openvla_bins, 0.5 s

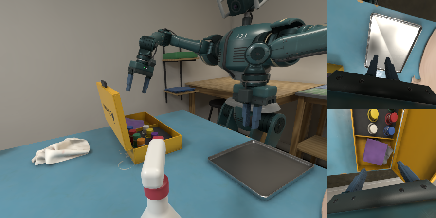R -125 -90 791, -26 95 19, -66 -3 -75, 85. L 272 45 531, 6 96 27, 46 22 -86, 20. Base. Camera 338, -6 -96 -29

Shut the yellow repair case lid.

122 115 108 132 65 149 235 128 128 128 128 128 128 46 128 128 128
